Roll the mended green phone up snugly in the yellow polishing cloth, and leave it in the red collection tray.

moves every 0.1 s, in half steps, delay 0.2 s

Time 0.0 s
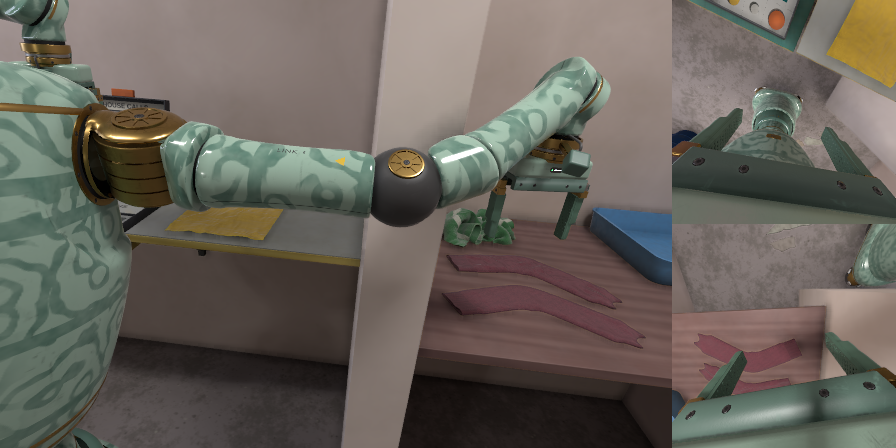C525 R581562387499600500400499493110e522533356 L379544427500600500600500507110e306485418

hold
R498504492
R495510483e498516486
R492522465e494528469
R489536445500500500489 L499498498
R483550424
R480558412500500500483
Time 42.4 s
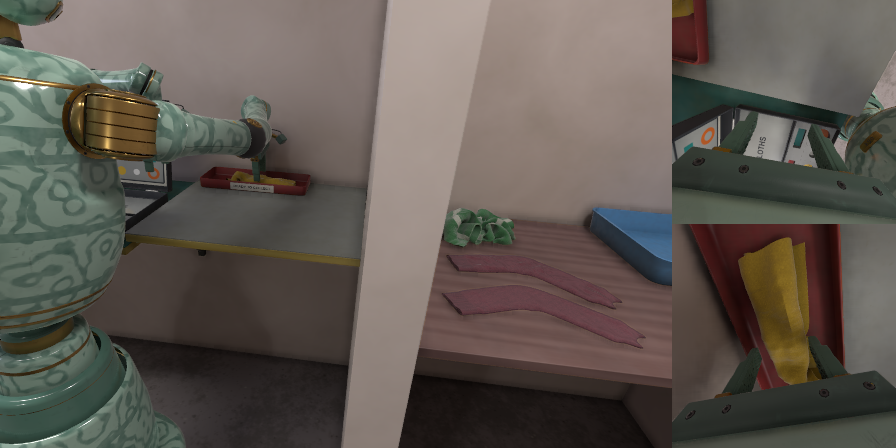C525 R443598557502599514492514401066e450549477 L384579502500600500490500401070e315532527

R509438427490500501512
R509438412490502501500
R510438406488502501510
R509442411486502502500
R508444415488502501510
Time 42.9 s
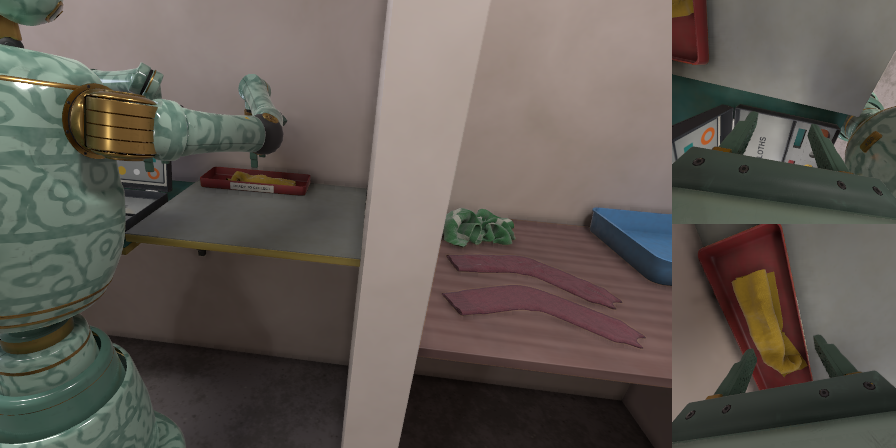C525 R444582543501600509490509401080e463544470 L384579502500600500490500401070e315532527

R507458434490502501500
R504472455492500502500
R500486477494500502500
hold
hold
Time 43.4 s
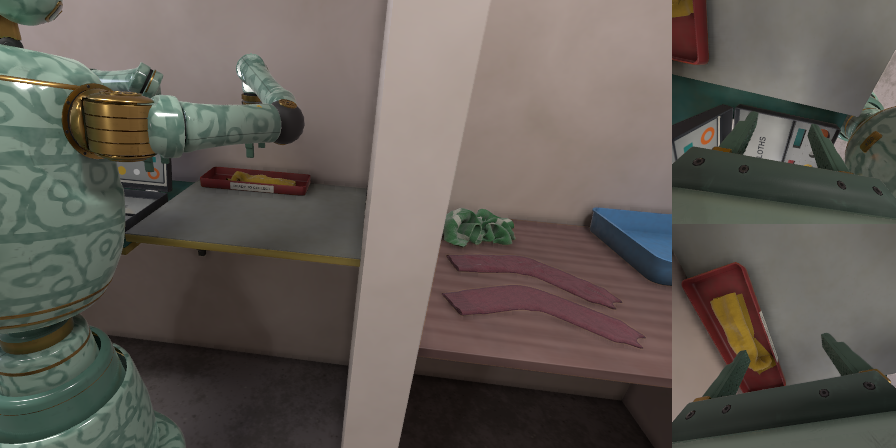C525 R446570525501600502489502401100e474535460 L384579502500600500490500401070e315532527

hold
R490506509502500499500
R477516523506500500487
R457532541512500499500
R441544556518500499473
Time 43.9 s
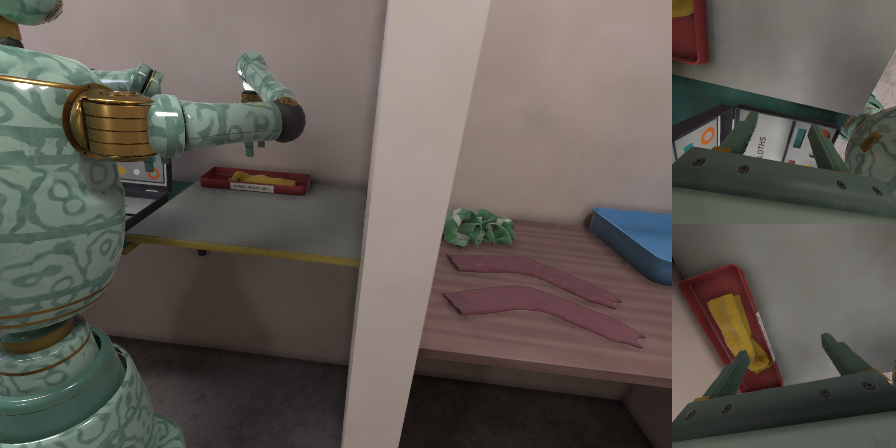C525 R446570524501600501489501401100e474535460 L384579502500600500490500401070e315532527

R429552565520500499500
R423556569522500498474
R424556570524500498500
R427556568522500498474
R440558560518500499500
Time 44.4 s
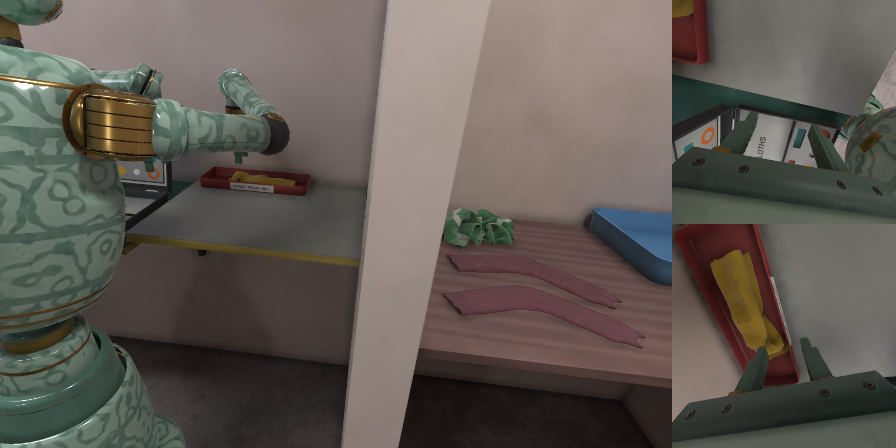C525 R431582539502599515489515402034e464546469 L384579502500600500490500401070e315532527

R452562551516500500493
R470560535
R487556520
R496544509
R499530502
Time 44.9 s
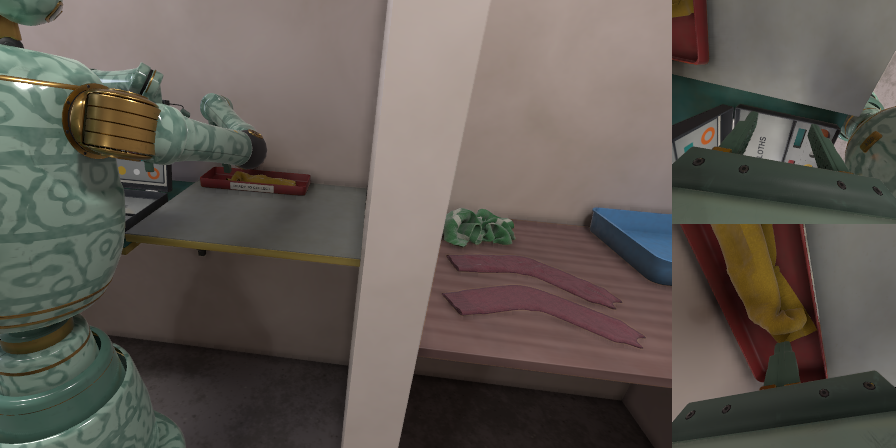C525 R417597553503596528489528405000e450556475 L384579502500600500490500401070e315532527

R500518500
R500512500502500499500
hold
hold
hold
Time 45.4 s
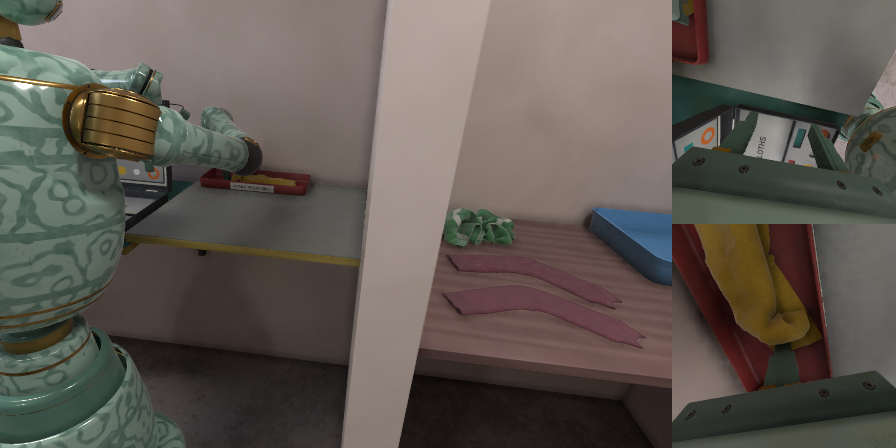C525 R416605554503596529489529405000e448560474 L384579502500600500490500401070e315532527

R499502502
R500502506
R497502513
R496502518
R496502522
R496502524
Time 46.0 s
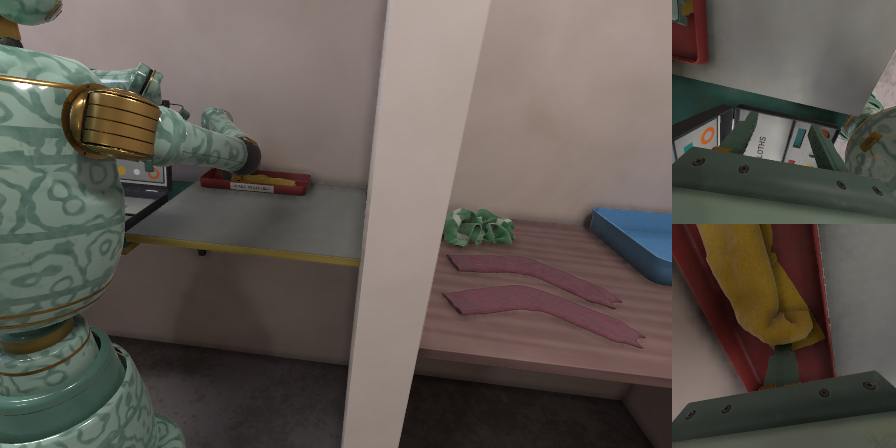C525 R416605555503596529489530405000e447560475 L383579502500600500490500401070e315532527

R495502526
R495502526
R496502522
R496502516
R498502509
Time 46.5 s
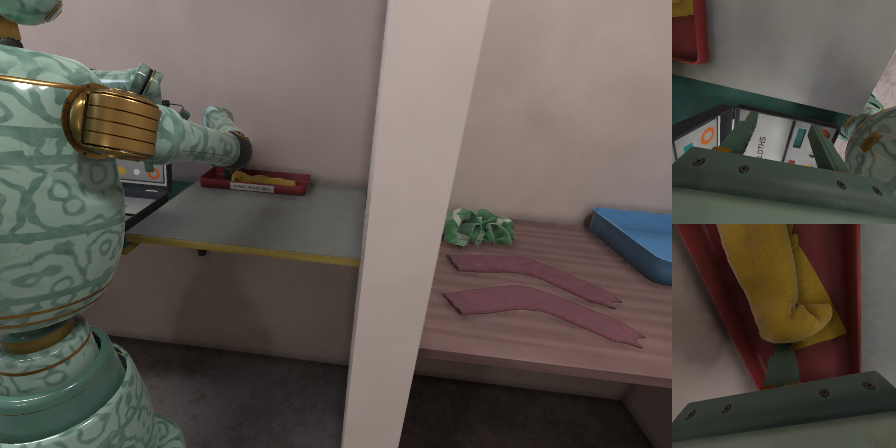C525 R415605561503596529489529405000e441557478 L384579502500600500490500401070e315532527

hold
hold
hold
R500494500
R500484500
R499468498
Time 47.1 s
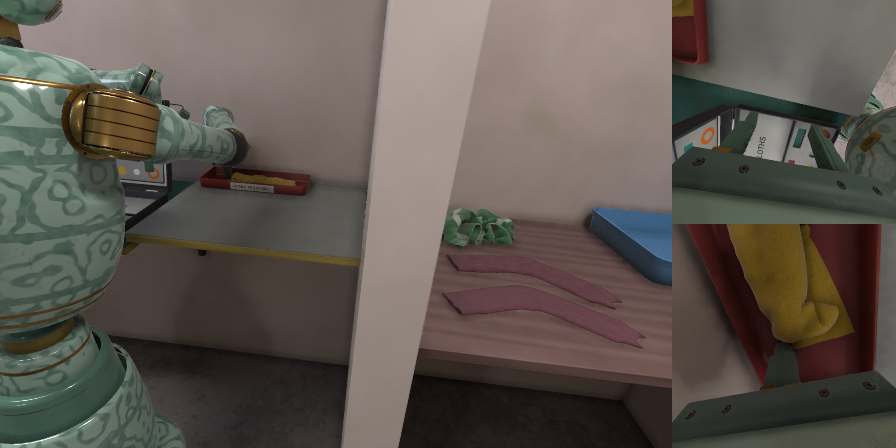C525 R415605563503596529489529405000e438557479 L384579502500600500490500401070e315532527

R500454492498500501500
R508444475496500501500
R521440455490500501520
R535436432484500502500
R543434414480500501529
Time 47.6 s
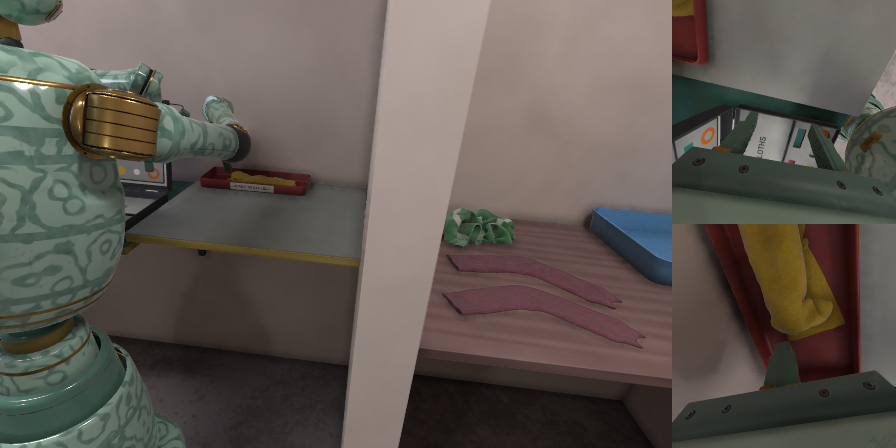C525 R415597561503596528489528405000e441554479 L383579502500600500490500401070e315532527

R548432402478498502500
R549434400478498502527
R550434401476500502500
R546438409476500502526
R533454431482500501500
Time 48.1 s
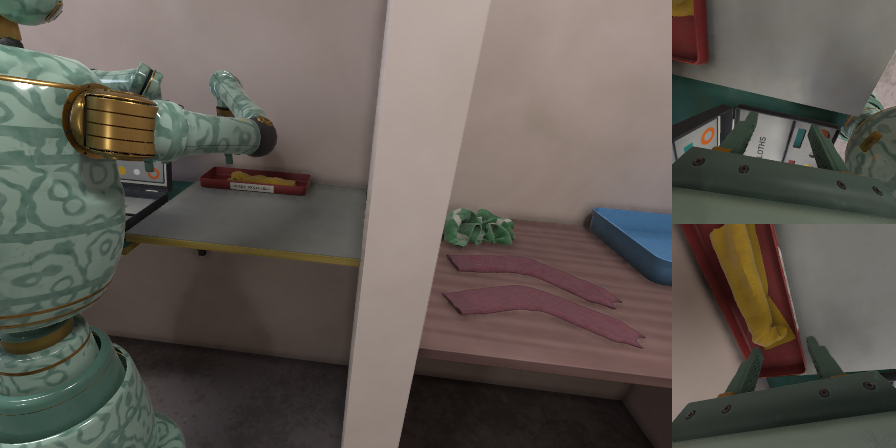C525 R426580540501599513489513401074e459546472 L384579502500600500490500401070e315532527

R522470452488500501500
R510484476492500500500
R504492491
hold
hold
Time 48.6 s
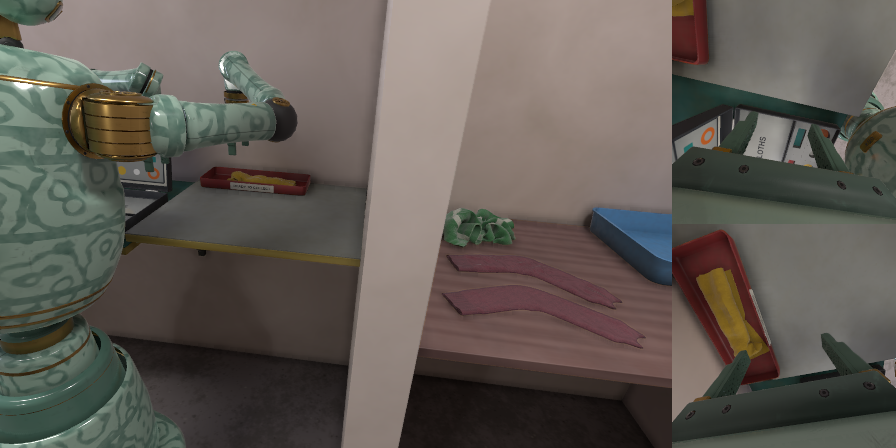C525 R434570525500600501489501401100e470535465 L384579502500600500490500401070e315532527

hold
hold
hold
hold
hold
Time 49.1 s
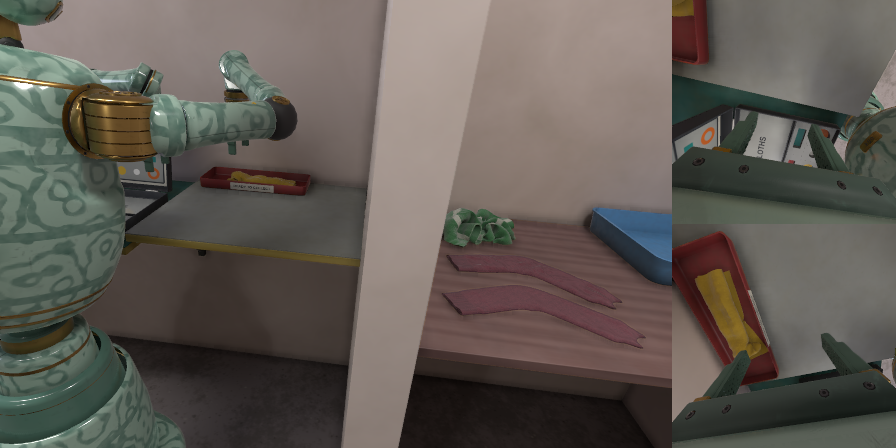C525 R434569525500600500489500401100e470535465 L384579502500600500490500401070e315532527

hold
hold
hold
hold
hold
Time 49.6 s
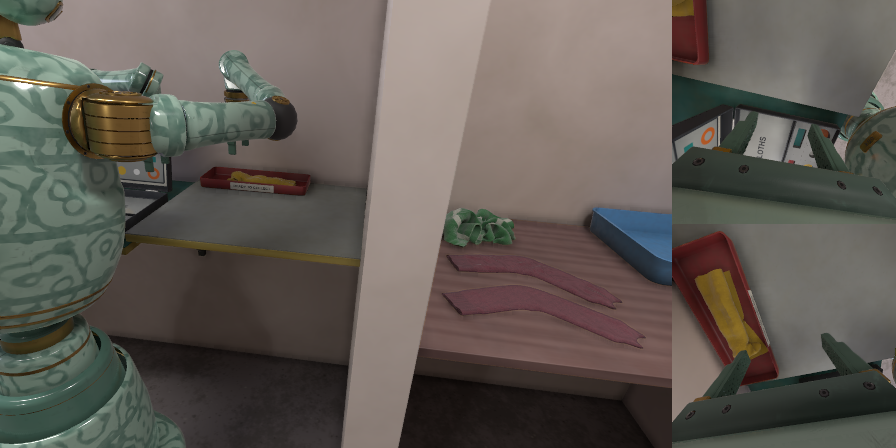C525 R434569525500600500489500401100e470535465 L384579502500600500490500401070e315532527

done
